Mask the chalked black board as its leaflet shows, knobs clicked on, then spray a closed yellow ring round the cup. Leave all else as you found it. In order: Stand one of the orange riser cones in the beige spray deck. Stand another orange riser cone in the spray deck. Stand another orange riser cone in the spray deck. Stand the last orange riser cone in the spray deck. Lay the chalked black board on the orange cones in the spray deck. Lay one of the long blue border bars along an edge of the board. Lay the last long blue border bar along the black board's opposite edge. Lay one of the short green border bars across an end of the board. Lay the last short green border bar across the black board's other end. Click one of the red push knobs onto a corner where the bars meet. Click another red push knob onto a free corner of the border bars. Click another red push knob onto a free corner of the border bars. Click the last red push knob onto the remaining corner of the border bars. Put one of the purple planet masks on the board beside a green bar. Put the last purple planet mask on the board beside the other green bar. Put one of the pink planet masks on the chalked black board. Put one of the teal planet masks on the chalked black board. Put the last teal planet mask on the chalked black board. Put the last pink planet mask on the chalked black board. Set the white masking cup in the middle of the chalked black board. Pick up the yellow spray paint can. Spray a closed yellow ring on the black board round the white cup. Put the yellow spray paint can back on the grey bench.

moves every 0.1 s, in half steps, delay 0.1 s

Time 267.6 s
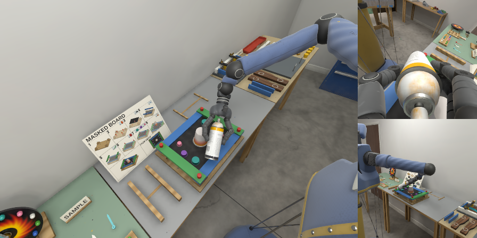C549 R532677368474554420403484520058t500459677i515540678m485539678e658586446

R472524465488502503500
R474528472492502502500
R477522481497502502500
R487510489
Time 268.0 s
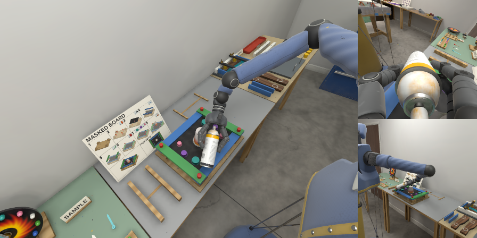C549 R526683362472547416404485524058t500459677i515540678m485539678e651592446

R497500495
hold
hold
R498504492498500504500
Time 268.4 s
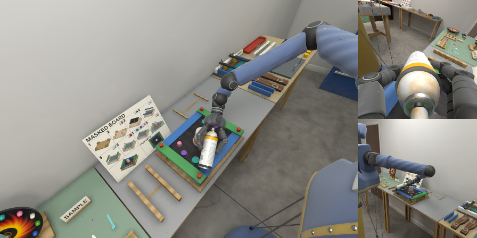C549 R525684361472547416404485524058t500459677i515540678m485539678e650593446

R492512486496502505500t500509498i500493498m500493498
R489516481495502503500i500493499
R491514477t500508499i500494499m500494499
R492512475t500508499m500495499
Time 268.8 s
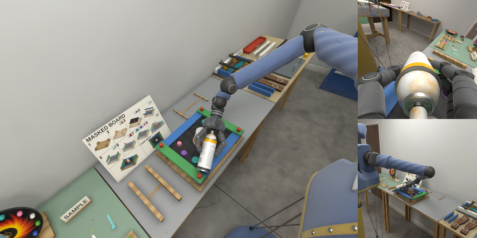C549 R523686359470544415405483525058t500459677i515540678m485539678e648596446

R493510474
R491512470t500507499e484508500
R490514468
R491512470
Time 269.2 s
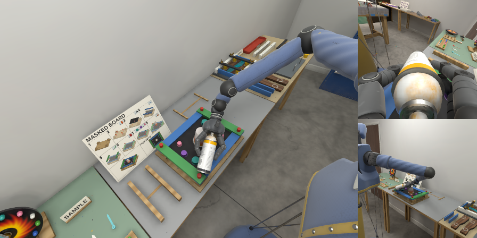C549 R522689356470544416405483525058t500458677i515540678m485538677e646597446

hold
Ri500495500
hold
R491512473498498501500t500511498i500493499m500494499
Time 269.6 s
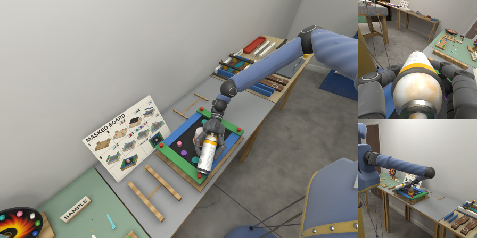C549 R522689356469544416405483526058t500458677i515540678m485538677e646597446

Rt500522495i500484497m500486498
R491512470t500534489i500475493m500477494
Rt500538487i500473492m500475493
R492508475i500473493m500475493
R501484497
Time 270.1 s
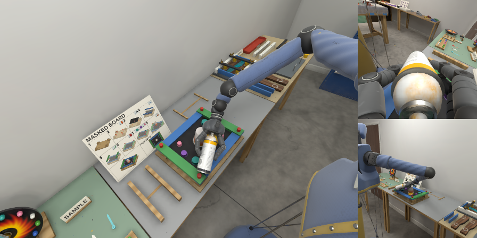C549 R522689356469544416405482526056t500459676i515538678m485536677e646597446

R506460522496498500500
R504450533489500504500i500472492
R500456531481500507500
R490456534475500508500
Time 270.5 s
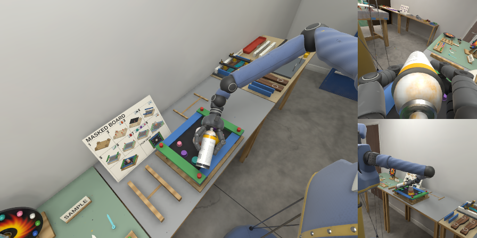C549 R522681360469539413405482526056t500459676i515539678m485536678e649595446

R484454547475500508500
R479462555475500508500e491510501
R475474552475500508500e486516499
R473482549476500510500
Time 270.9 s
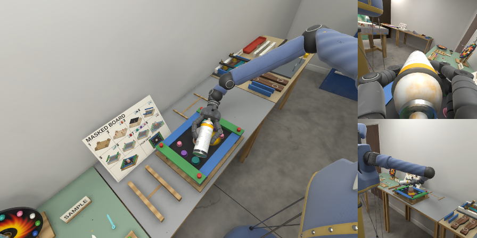C549 R518673371468520408406482529056t500459676i515539678m485536678e650597446

R473486544476500510500
R472490538475502508500
R469492533476502507500
R465494516
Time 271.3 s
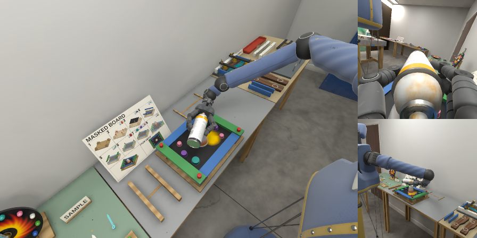C549 R513670380467503406407481532056t500459676i515539678m485536678e646604445

R460496499495502503500
R457496486
R461496482500500500500
R465496477
